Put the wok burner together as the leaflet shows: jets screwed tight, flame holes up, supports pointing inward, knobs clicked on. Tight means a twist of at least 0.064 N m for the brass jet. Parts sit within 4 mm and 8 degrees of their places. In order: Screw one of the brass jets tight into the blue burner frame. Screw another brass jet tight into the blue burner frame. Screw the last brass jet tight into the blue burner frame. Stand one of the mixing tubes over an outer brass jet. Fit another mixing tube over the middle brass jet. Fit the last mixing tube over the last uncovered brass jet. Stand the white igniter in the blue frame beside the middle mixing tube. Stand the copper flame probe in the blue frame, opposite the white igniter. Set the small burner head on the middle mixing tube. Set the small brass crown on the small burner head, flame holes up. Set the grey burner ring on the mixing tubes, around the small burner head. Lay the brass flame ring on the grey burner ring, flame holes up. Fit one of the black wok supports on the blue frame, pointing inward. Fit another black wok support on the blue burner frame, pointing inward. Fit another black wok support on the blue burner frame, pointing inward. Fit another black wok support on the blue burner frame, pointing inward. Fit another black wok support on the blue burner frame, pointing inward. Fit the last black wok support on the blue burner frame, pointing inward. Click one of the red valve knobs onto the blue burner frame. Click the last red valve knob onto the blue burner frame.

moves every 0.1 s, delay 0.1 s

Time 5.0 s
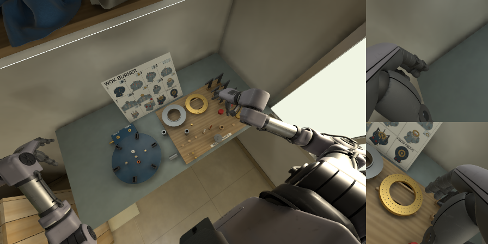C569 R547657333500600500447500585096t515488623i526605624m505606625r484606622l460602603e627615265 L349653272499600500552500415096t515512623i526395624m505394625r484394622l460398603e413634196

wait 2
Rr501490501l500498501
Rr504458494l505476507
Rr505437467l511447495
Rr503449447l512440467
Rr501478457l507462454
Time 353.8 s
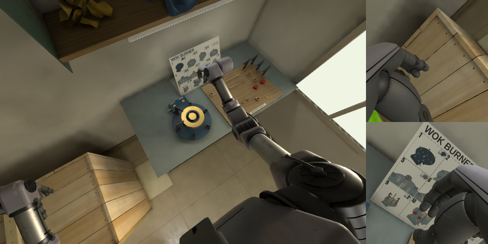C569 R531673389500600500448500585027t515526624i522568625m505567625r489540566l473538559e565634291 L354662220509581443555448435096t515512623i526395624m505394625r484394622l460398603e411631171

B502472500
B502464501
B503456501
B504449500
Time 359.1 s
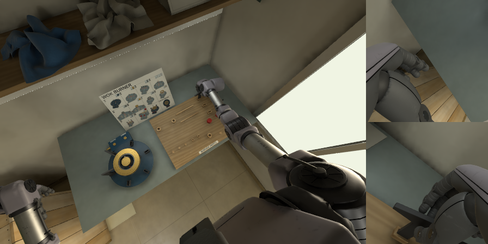C569 R529708388500600500447500585017t515530624i522563625m505561625r489540566l473538559e556635292 L354664218510581443556448435096t515512623i526395624m505394625r484394622l460398603e411633170

Rt500504500i500495500m500495500
Rt500506500i500495500m500495500
Rt500506500i500495500m500495500
Rt500505500i500495500m500494500
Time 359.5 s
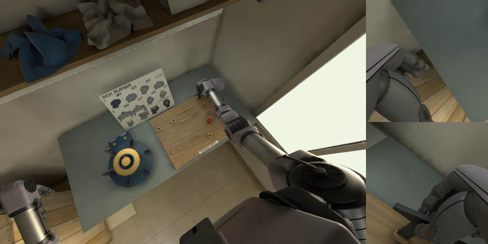C569 R529708388500600500447500585007t515534625i521557625m505556626r489540566l473538559e556635292 L354664218510581443556448435096t515512623i526395624m505394625r484394622l460398603e411633170

Rt500500499i500495500m500499499
Rt501504499i500499500m500497499
Rt502517495i500495498m500493496r500500499l500500499
Rt503528489i499490495m500488493r500500497l500500497
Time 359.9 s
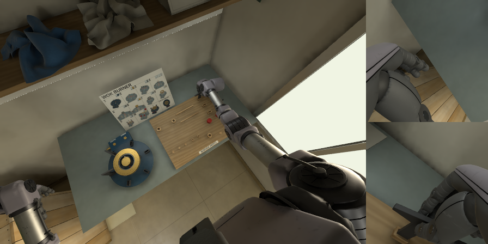C569 R529708388500600500447500585005t515534625i521555626m505554626r489540566l473538559e556635292 L354664218510581443556448435096t515512623i526395624m505394625r484394622l460398603e411633170

Rt504533485i499485493m500484491
Rr500500497
Ri499484493m500483491r500500497l500500498
Rl500500498
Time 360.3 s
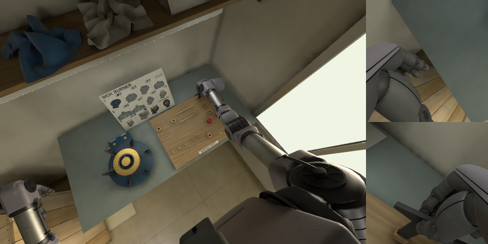C569 R529708388500600500447500585002t515537624i521555625m505554626r489540562l473538556e556635292 L354664218510581443556448435096t515512623i526395624m505394625r484394622l460398603e411633170

Rr500500497l500500498
R500499500r500501497l500501498
R500494500
R500486500500501500500r500501498l500501498
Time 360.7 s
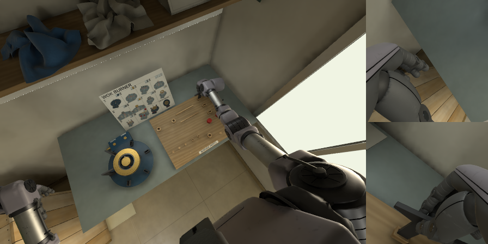C569 R529708387500600500447500585002t515537624i521555625m505554626r489540558l473538554e556635292 L354664218510581443556448435096t515512623i526395624m505394625r484394622l460398603e411633170

R501476498500505500500
R501470494500512500500
R502472488500523500500r500501499l500501499
R502479483499532500500
